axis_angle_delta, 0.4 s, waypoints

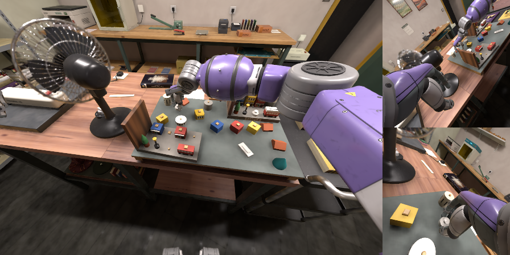R 615 64 81, 2 2 -100, 88 47 3, 21, tips 15 27 124, 24 62 126, 6 63 125, -10 40 65. L 331 431 283, 0 0 -100, -87 49 0, 29, tips 15 -24 124, 24 -68 125, 6 -70 125, -10 -40 66. Base. Head 0 49. Camera 141 0 465, 66 0 -75, 0 -100 0

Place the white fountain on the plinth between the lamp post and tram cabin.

right position: -8.3 0.6 3.2; rotation: -0.06 -0.05 -1.00 3.7; gripper: 0.5; thumb: 0.2 1.9 -0.6; index: -0.1 -1.1 -0.4; middle: 0.0 -0.8 -0.3; ring: 0.0 0.0 -0.4
left position: 0.0 0.0 0.0; gripper: 2.9; thumb: 0.0 0.0 0.0; index: 0.0 0.0 0.0; middle: 0.0 -0.1 0.0; ring: 0.0 0.0 0.0
